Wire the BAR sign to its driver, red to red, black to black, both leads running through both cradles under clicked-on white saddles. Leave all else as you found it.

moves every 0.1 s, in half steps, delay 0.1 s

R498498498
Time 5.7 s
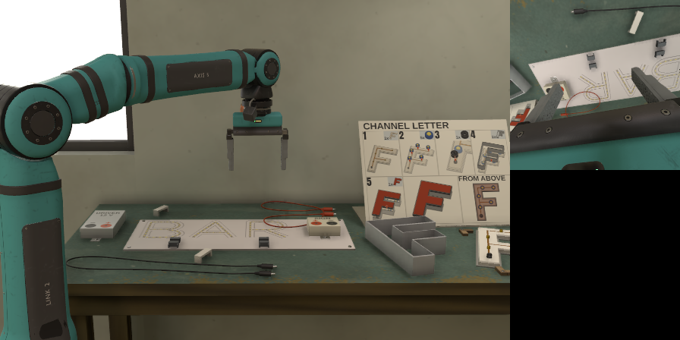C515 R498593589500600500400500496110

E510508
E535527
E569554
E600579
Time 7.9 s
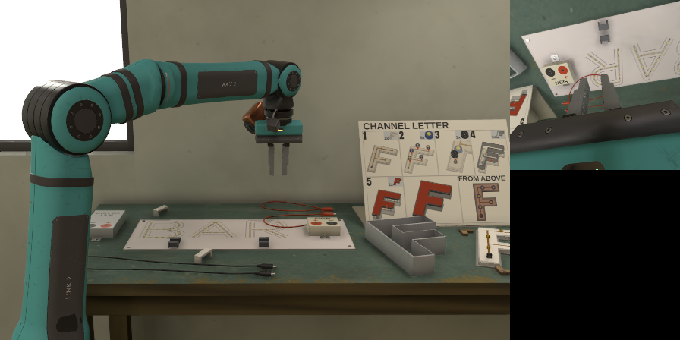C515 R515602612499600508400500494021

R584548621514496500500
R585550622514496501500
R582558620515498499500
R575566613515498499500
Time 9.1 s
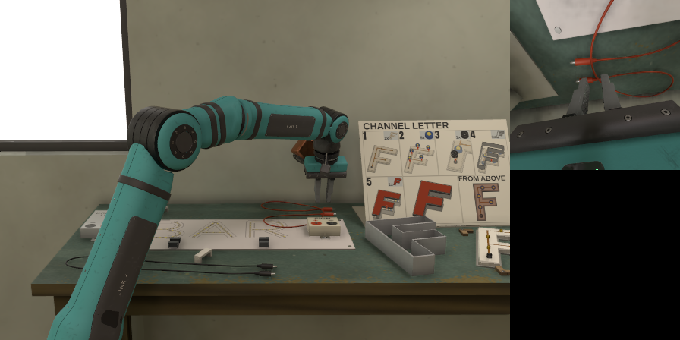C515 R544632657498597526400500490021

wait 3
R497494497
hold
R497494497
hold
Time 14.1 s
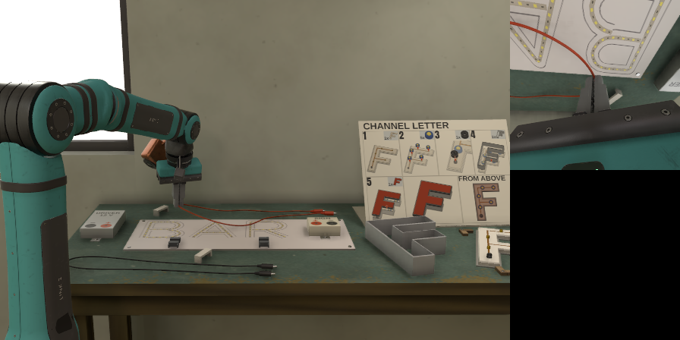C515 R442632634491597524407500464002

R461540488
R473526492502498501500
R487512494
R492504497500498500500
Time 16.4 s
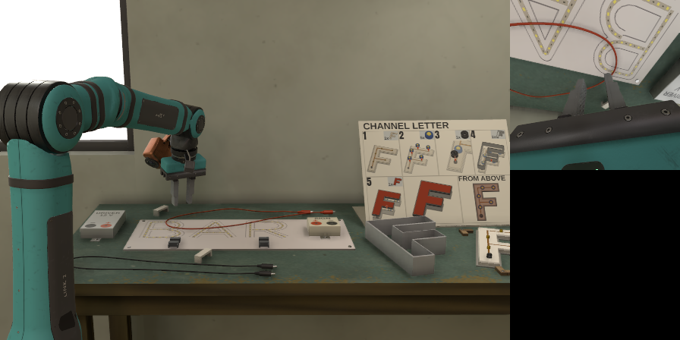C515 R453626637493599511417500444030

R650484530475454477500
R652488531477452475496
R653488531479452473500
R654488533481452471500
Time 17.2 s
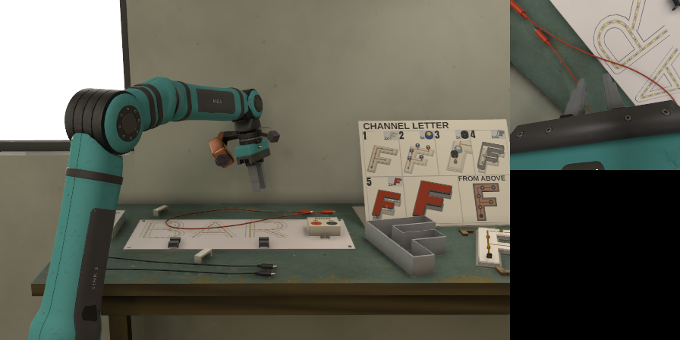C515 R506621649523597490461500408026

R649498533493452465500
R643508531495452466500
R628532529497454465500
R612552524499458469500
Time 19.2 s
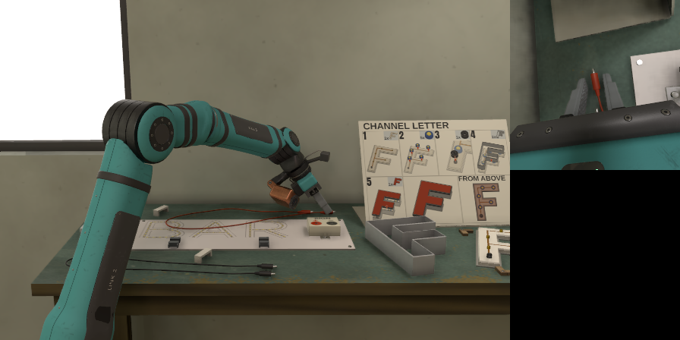C515 R548641657557582506510500400026

hold
hold
R497498499500500500474
hold
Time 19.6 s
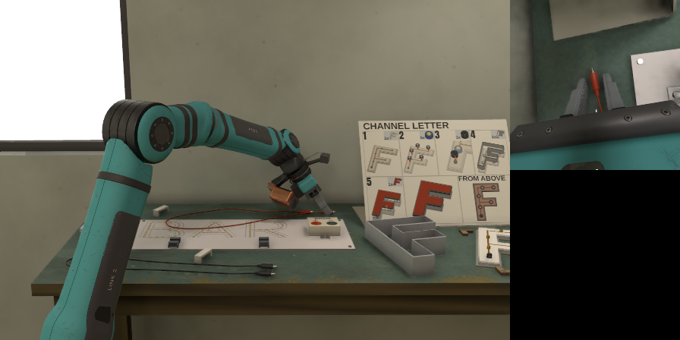C515 R548641657557582506510500400022

hold
hold
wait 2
R498484496
R498468492
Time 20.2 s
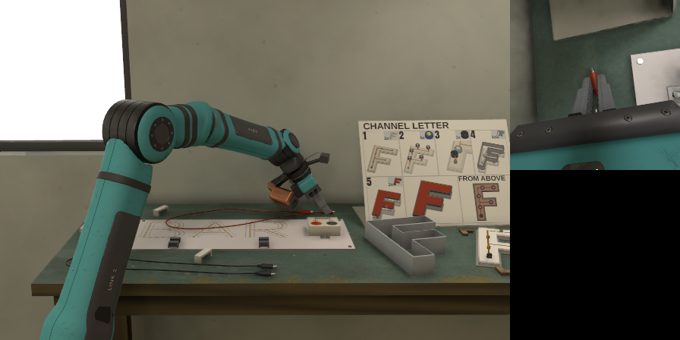C515 R548641657557582506510500400010

R493442483501504502500
R482424473500510504500
R454422463499524512500
R423430453500538521500
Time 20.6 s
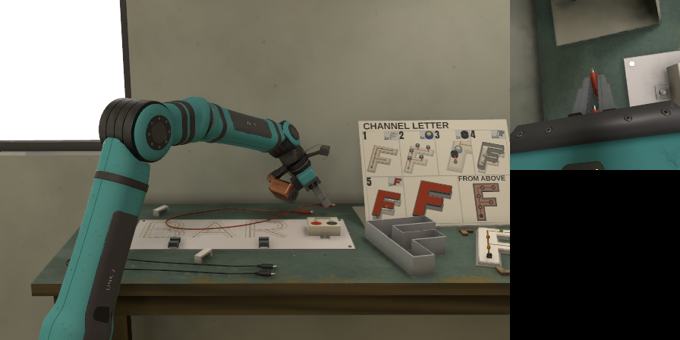C515 R546632654556583504506500400010

R392446444502554529500
R372456438505564535500
R361462433509570538500
R357464432513572539500
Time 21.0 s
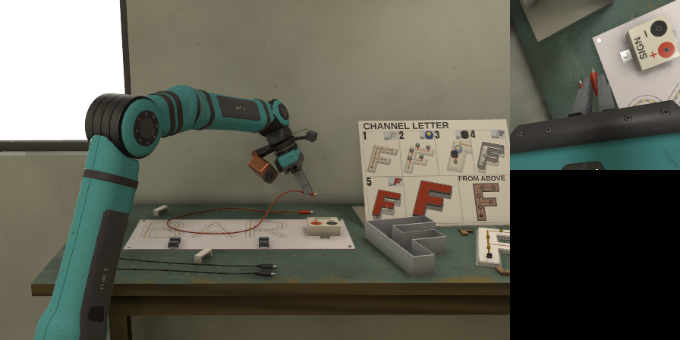C515 R528623645540591490474501403010

R357464432518574538500
R357464433521574535500
R356466433524572533500
R356466433529572528500
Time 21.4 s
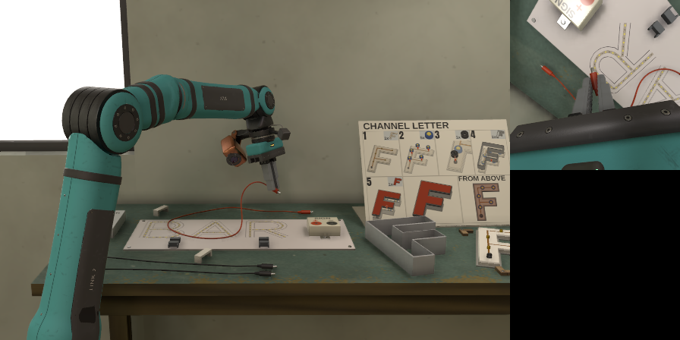C515 R503617633514598489435501424010

R356468432531572525500
R357472433533574522500
R355486439536572517500
R352498441538572514500
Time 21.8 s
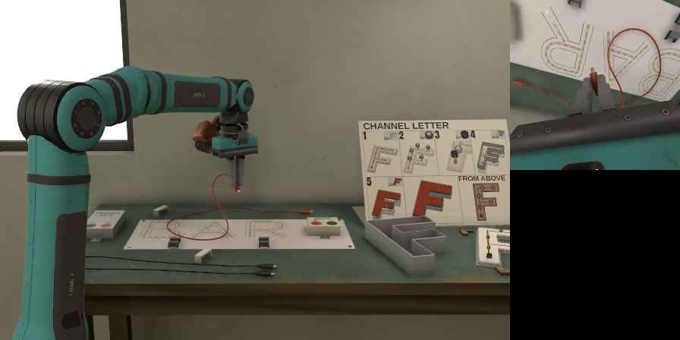C515 R478612622499600505408501460010

R350510443540572508500
R352518445542572505500
R357522449540570500500
R364522451537566497500
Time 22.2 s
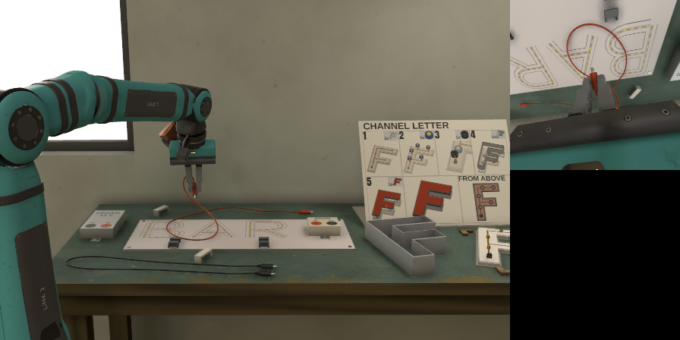C515 R452614613502596529400501503010

R379518456532558496500
R393516462528550493500
R406514467526546492500
R412516474523544491500
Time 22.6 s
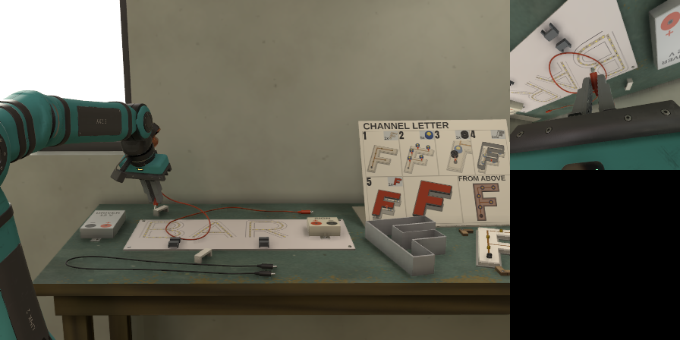C515 R431617605519588543408501538010

R421516482523544490500
R426516492520546489500
R432516503520548486500
R437518519521554481500
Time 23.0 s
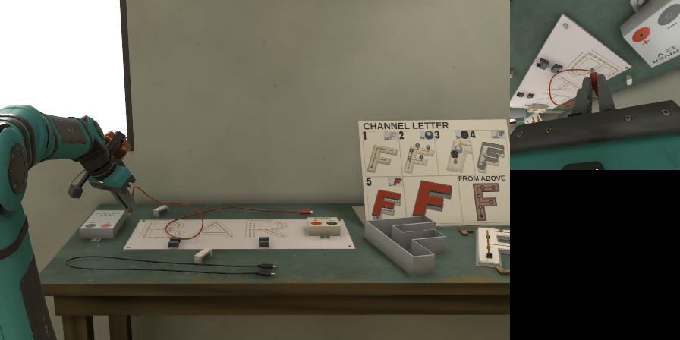C515 R417621602538580546422501562011

R439522535522558476500
R441524546522562472500
R443524548520562471500
R455518539515552474500
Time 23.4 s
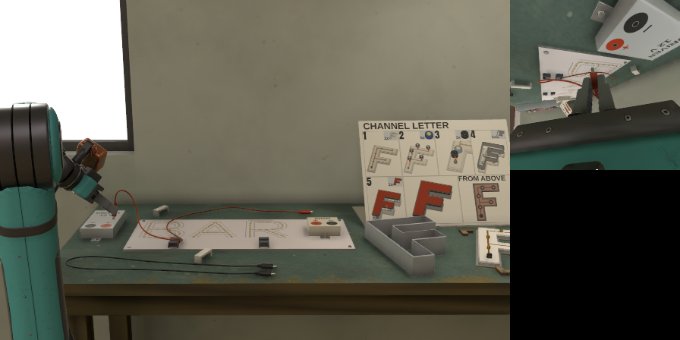C515 R406625609564567538448501586011

R468512527508538482500
R483504512504522489500
hold
hold
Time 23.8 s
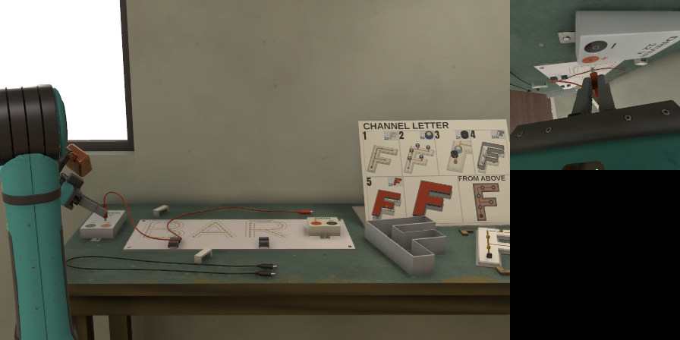C515 R400627614578558526468500595011

hold
R502500499
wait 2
R504498498
R504500500
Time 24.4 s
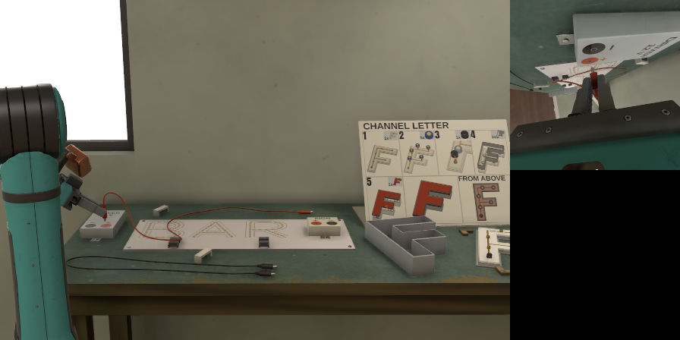C515 R400627614578557526469500595011

hold
R502500499
hold
hold
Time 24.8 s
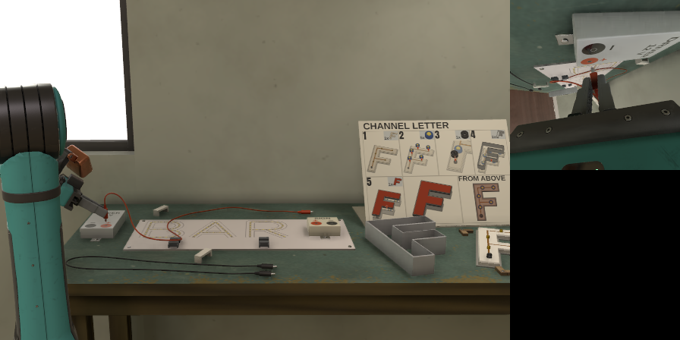C515 R401627614578557526469500595011

R501500497
R500502496
R502504495
R502506495
R500510496
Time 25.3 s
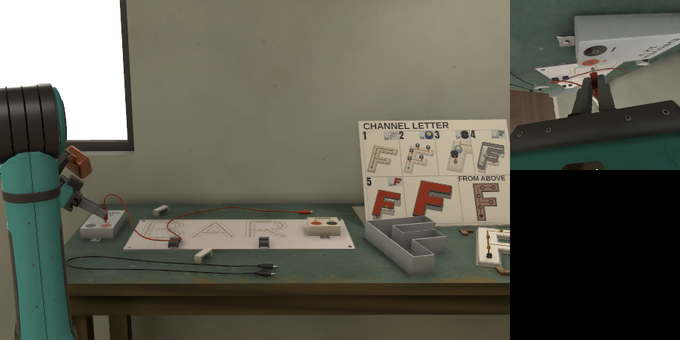C515 R401628613578557526469500595011

R501514497
R499516498
R501518497501500502500
R501520497
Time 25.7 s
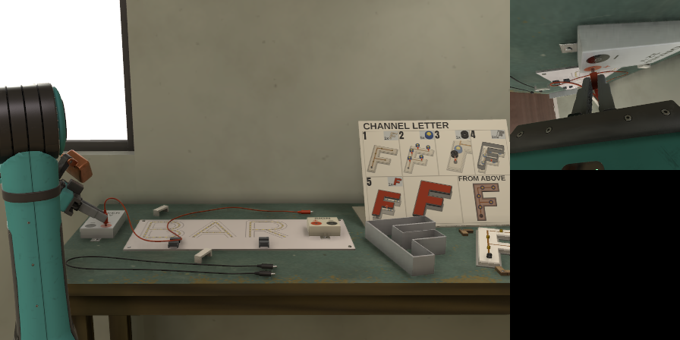C515 R401631613578557526469500595011

R501520497
R501520497
R501516497
R501518497
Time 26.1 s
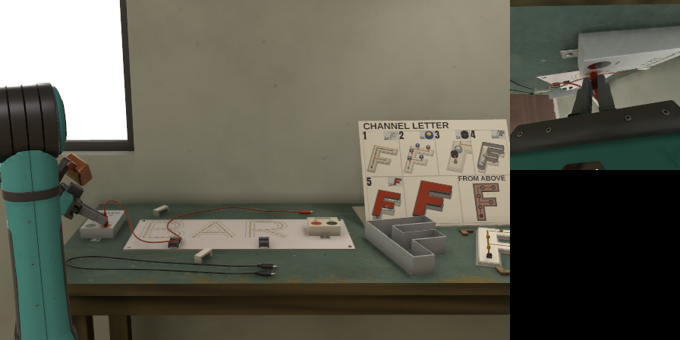C515 R401632613578556526469499595011

hold
hold
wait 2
R501508497
R501504497
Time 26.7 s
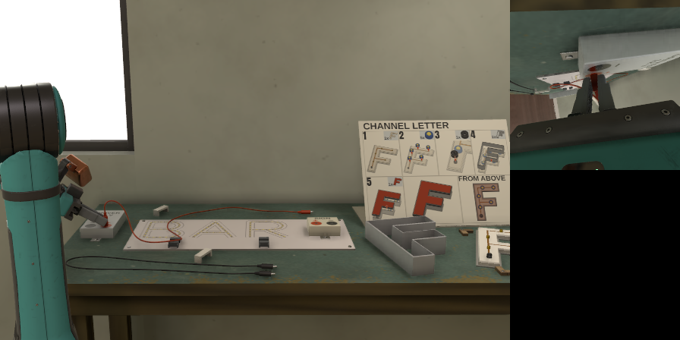C515 R401633613579556526469500595011

R501500497
R501494497
hold
hold
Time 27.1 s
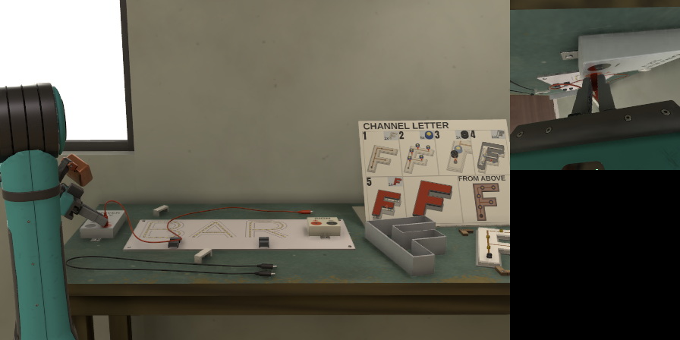C515 R401633613577558526469500595010

R500496496500500500511
R500498496
hold
hold
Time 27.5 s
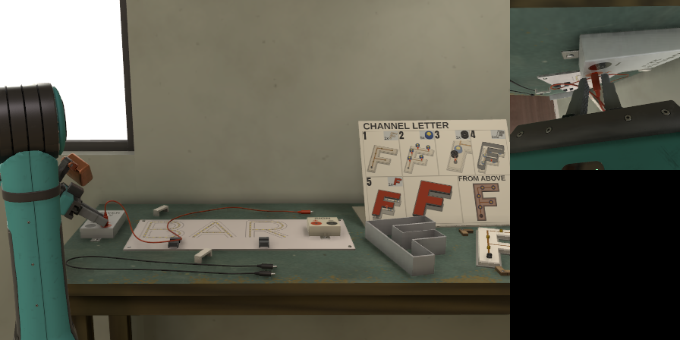C515 R401633613577558526469500595021

hold
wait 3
R494490497
R486482492500498500500
R475468480499494503500
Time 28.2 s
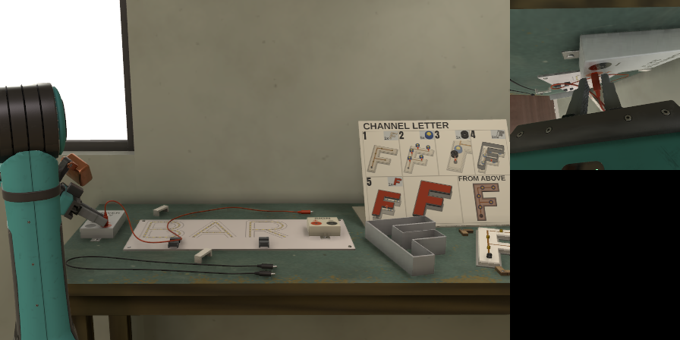C515 R399632613577558526468500595021

R474458464499486507500
R489454447494472514500
R516456435490458521500
R548466447487452524500
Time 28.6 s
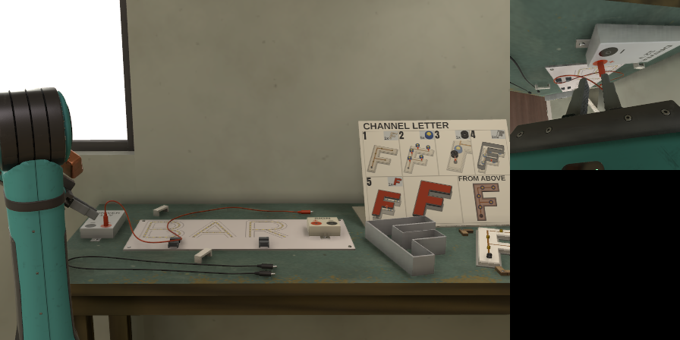C515 R397625605569564534455500589021

R568476466486452523500
R577486484486454522500
R579492492486458518500
R579492496487462515500
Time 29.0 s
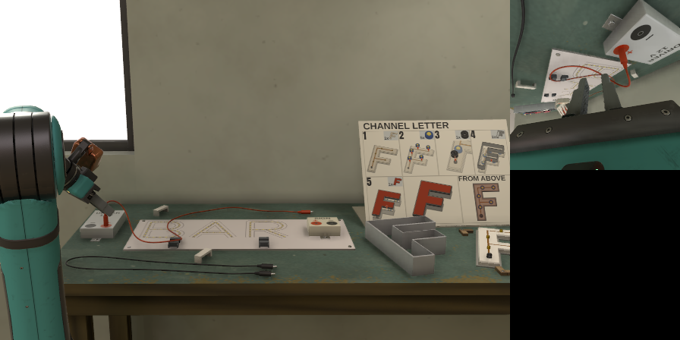C515 R410622600548576545431500573021

R579494498486464513500
R579496499486464512500
R580496500483462512500
R582496501483462511500
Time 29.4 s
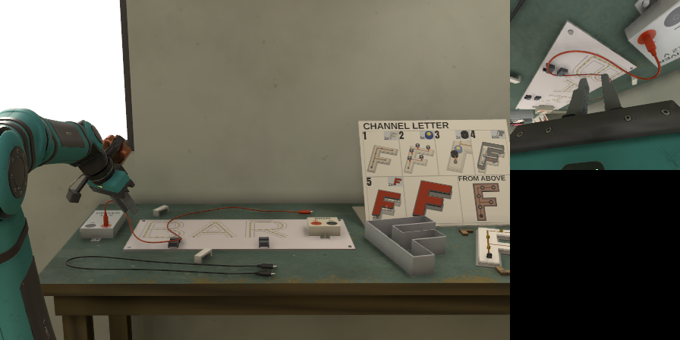C515 R424622600531583546417500556021

R584496501482462511500
R588498503482460508500
R596498502480456507500
R602498502475452506500
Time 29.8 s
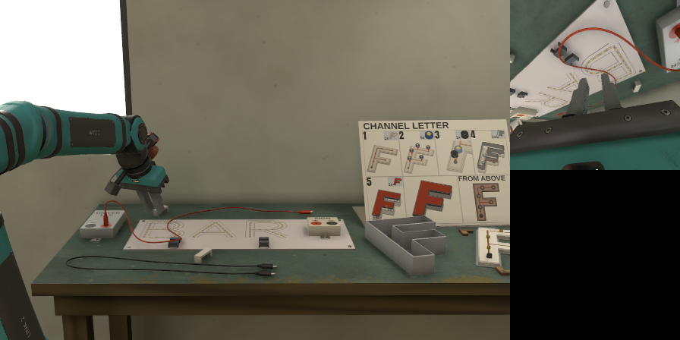C515 R440621601514590541406500534021

R611498515471446505500
R616498533467438505500
R614500559463434500500
R605500581461432498500
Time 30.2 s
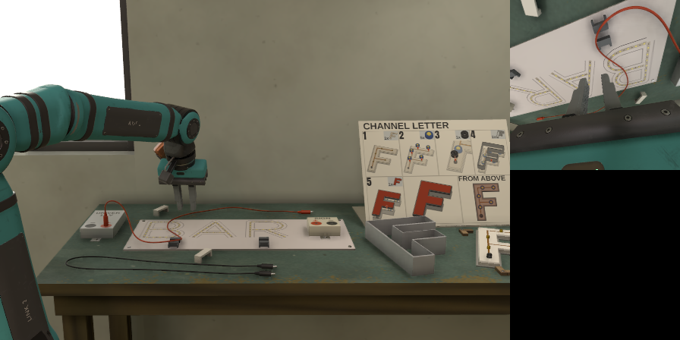C515 R460621606499597526400499498021

R595500599463432492500
R590500609464432489500
R590500613465432485500
R593498609465432481500
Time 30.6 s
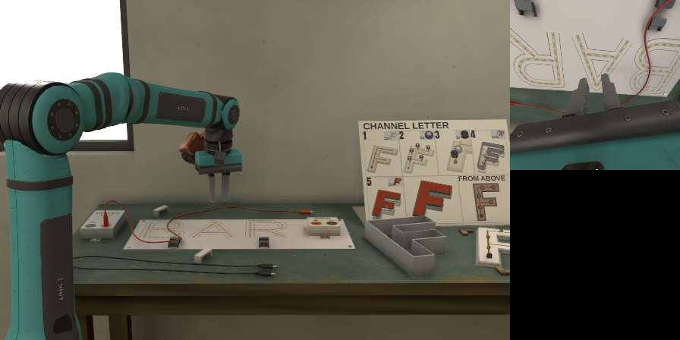C515 R477621625498600503410500457021

R600496599467432476500
R609494584471432474500
R621492567476430471500
R629492555478430468504
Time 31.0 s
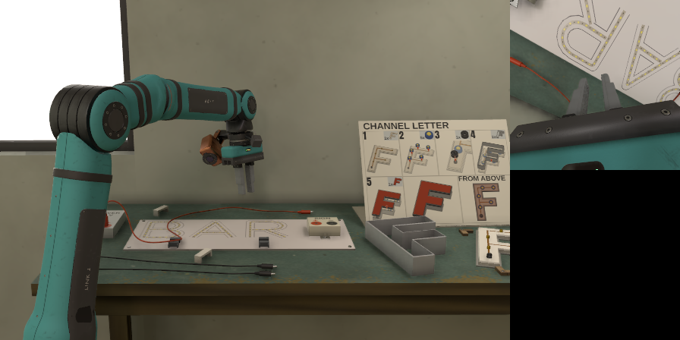C515 R496621641515598487435499424021

R632498551481430466500
R628506552484432463500
R620526553488434462500
R607546552492436463500
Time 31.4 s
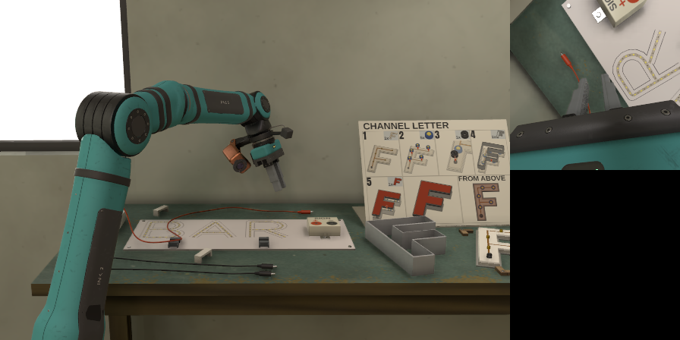C515 R519623651540591488472500404026

R582554544495444467500
R557548536498458476500
R531528522501474484500
R513512508502488492500
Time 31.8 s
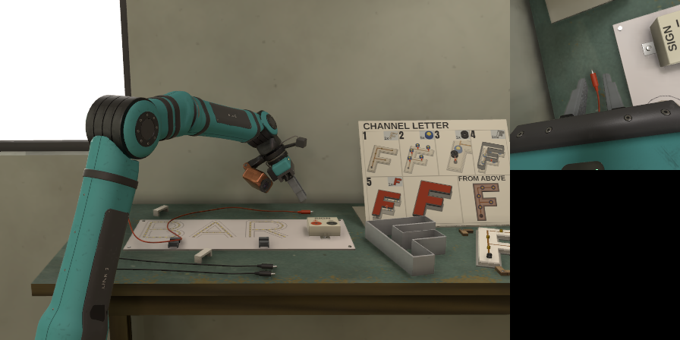C515 R532632658556583499500499400025

R503502501
hold
hold
hold
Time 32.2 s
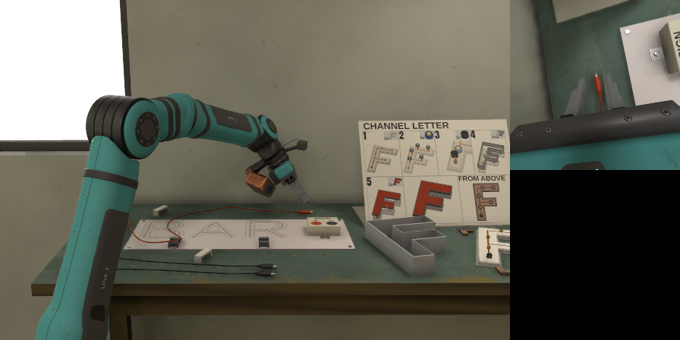C515 R533633658557582500502499400025

hold
R496496498
R495494496
hold
R496494498
hold
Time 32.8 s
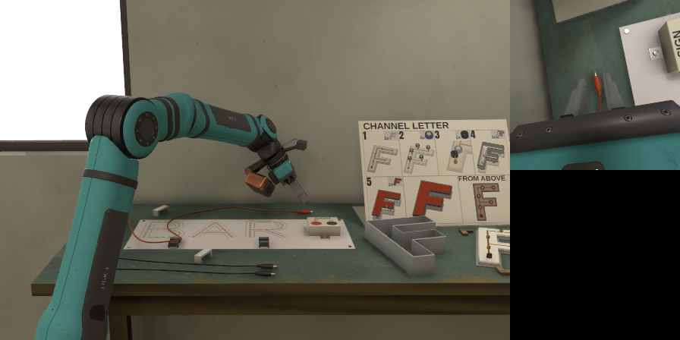C515 R532632658557582500502499400025

hold
R499504498
R499512498502500499500
R499524498
R499532498
R499532498
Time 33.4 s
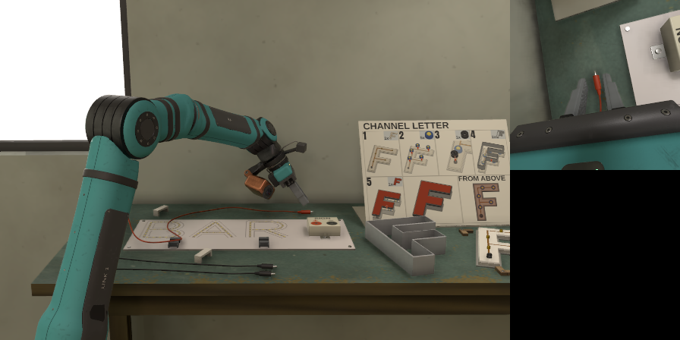C515 R532635658557582501502500400025

R499528498
R497518499
R497510499
hold
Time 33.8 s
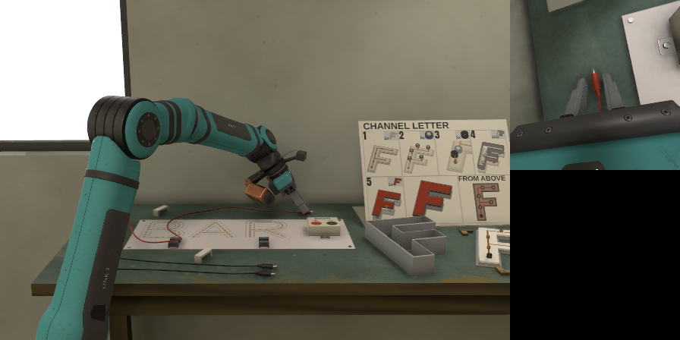C515 R532641658557582501502500400025

hold
R498498497500498500474
hold
hold
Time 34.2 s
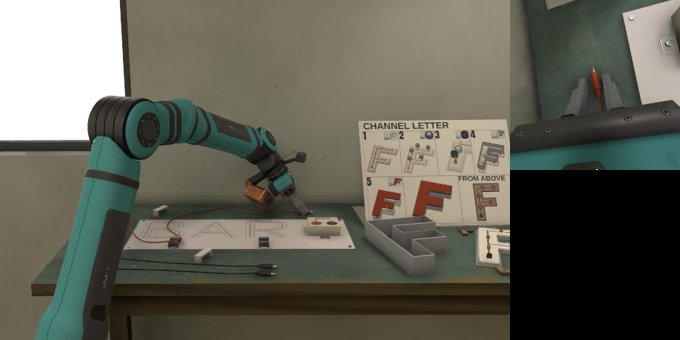C515 R532641658557582501502500400011

R499496498
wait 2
R499484494
R499466491
R498440482501504502500
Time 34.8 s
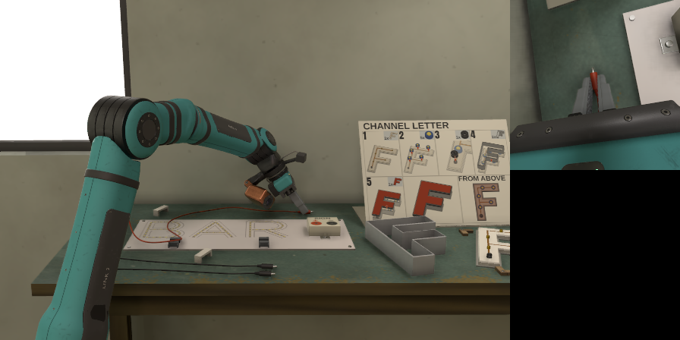C515 R532640658557582501502500400010

R498422473501508509500
R499418456502518522500
R500424439503528538500
R498436426505538553500
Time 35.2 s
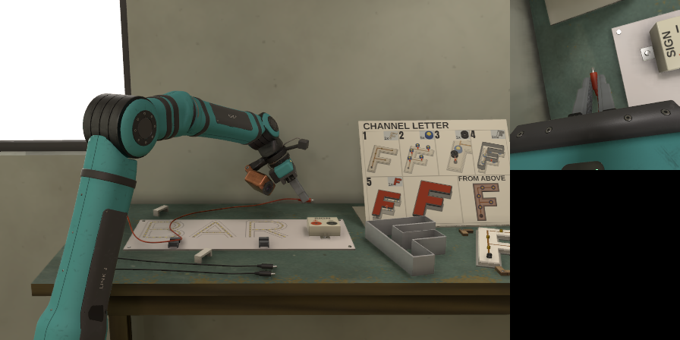C515 R532628652550586498495501400010

R498444418510544565500
R498458417516548568500
R500470421522550569500
R502488428527550567500
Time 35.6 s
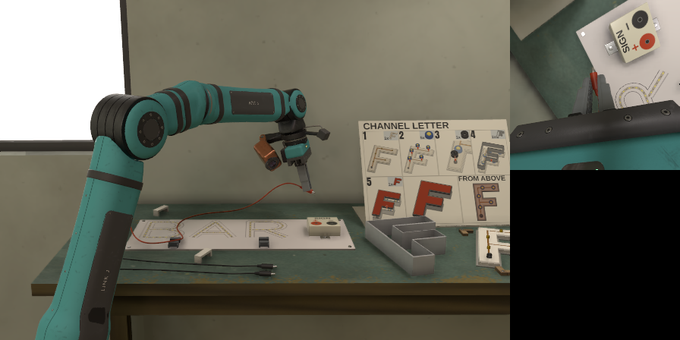C515 R532619638514599496469501405010

R505502437533550566500
R507514442537550565500
R509520445542550559500
R507520445546550556500
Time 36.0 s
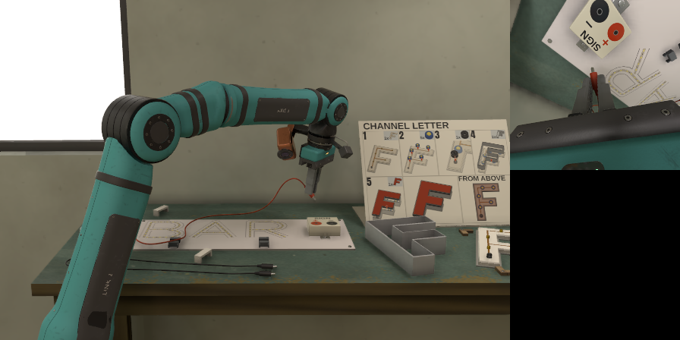C515 R533620628476595518441500419010

R507520446551550552500
R508518446552550546500
R507518450550546538500
R506514461541538528500
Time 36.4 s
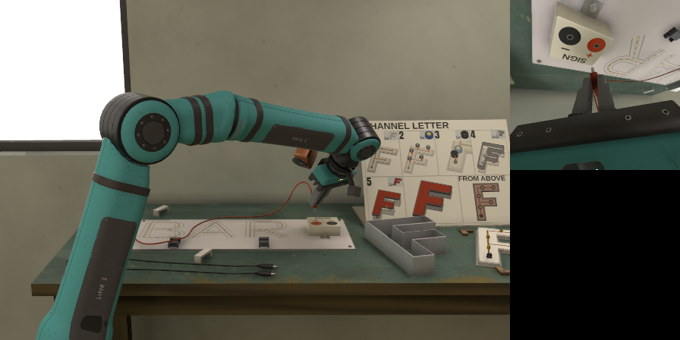C515 R535624618460574554419500441010

R504508472531526520500
R501504485518514511500
R500500494508506504500
hold
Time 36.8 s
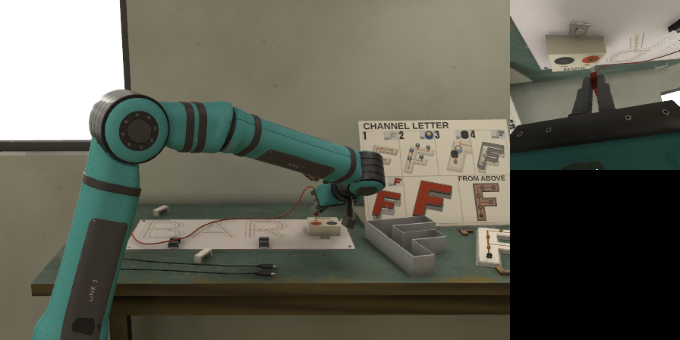C515 R536626614462558572411499454010

hold
hold
R497498497502500499500
R497502497
R497506497502502499500
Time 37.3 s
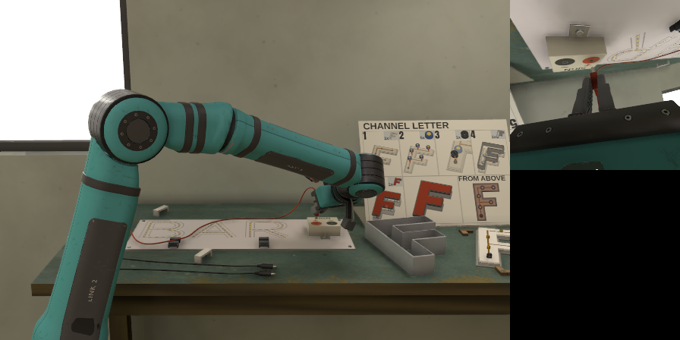C515 R536626614463557573411500454010

R499508498502502499500
R499510498
R499512498
R497516499
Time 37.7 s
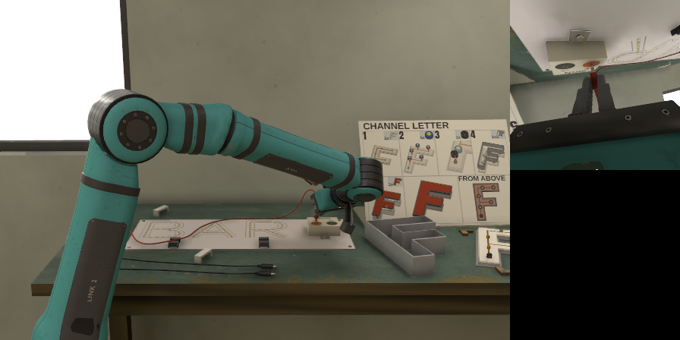C515 R536628614463557574411500455010

R497516499
R497518497
R497522497
R497524499
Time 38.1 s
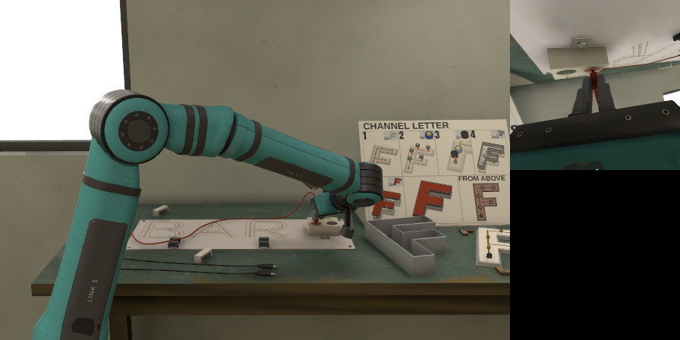C515 R536630614464556575410501456010

R497522499
hold
hold
R497510497
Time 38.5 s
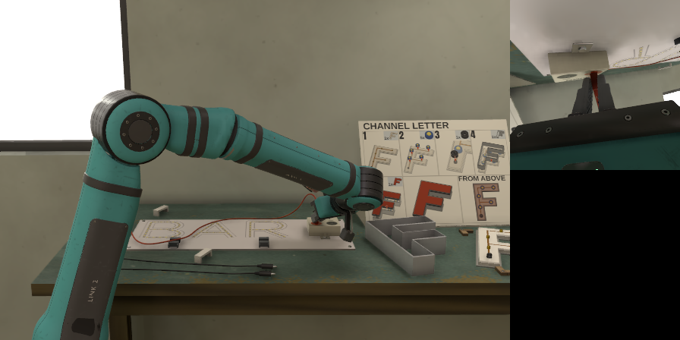C515 R536631614463555575410501455010

R497504497
R497498497
R497494497
hold
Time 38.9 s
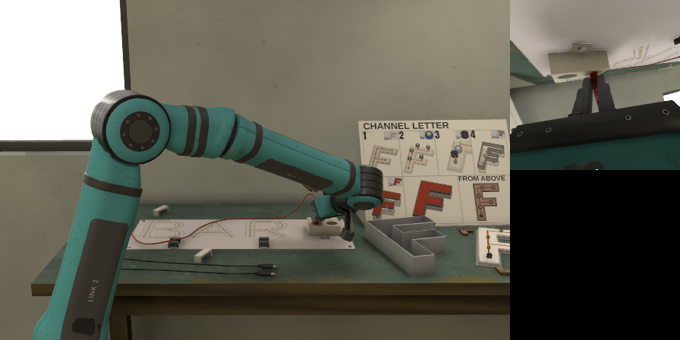C515 R536631614463556574411500455010

hold
R499494496500500500512
R499496496
hold
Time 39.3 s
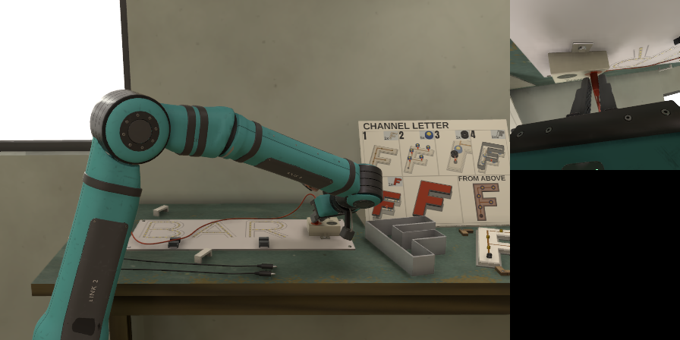C515 R536631614463557574410500455022

hold
hold
R497498497
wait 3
R502490493
R506480483
